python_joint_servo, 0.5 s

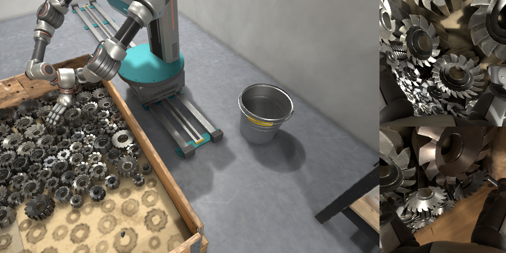R joints 57 12 -91 53 -92 87 -3, 455 -67 69, -49 -1 -87, -63 -69 36, 126, tips 0 -102 125, 23 100 130, 0 98 133, -23 100 130. L joints 63 12 -116 83 37 -65 118, 592 54 43, 38 10 -92, -86 -33 -39, 126, tips 0 103 125, 23 -102 129, 0 -102 129, -23 -100 130. Torso joints 233. Base. Camera 653 1113 960, -42 -48 -77, -74 67 -1
right.servo_j([1.000, 0.206, -1.586, 0.922, -1.606, 1.524, -0.044])
right.gripper.move(0.126)
right.move_thumb(0.000, -0.102, 0.125)
right.move_index(0.023, 0.100, 0.130)
right.move_middle(0.000, 0.098, 0.133)
right.move_ring(-0.023, 0.100, 0.130)
left.servo_j([1.096, 0.210, -2.025, 1.452, 0.653, -1.133, 2.066])
left.gripper.move(0.126)
left.move_thumb(0.000, 0.103, 0.125)
left.move_index(0.023, -0.102, 0.129)
left.move_middle(0.000, -0.102, 0.129)
left.move_ring(-0.023, -0.100, 0.130)
torso.move(0.233)
base.move(0.000, 0.000, 0.000)

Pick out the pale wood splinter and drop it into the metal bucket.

right.move_thumb(0.000, -0.103, 0.124)
right.move_index(0.023, 0.102, 0.129)
right.move_middle(0.000, 0.103, 0.128)
right.move_ring(-0.023, 0.102, 0.129)
left.servo_j([1.083, 0.239, -2.006, 1.468, 0.662, -1.105, 2.072])
left.move_index(0.023, -0.103, 0.128)
left.move_middle(0.000, -0.103, 0.128)
left.move_ring(-0.023, -0.102, 0.128)
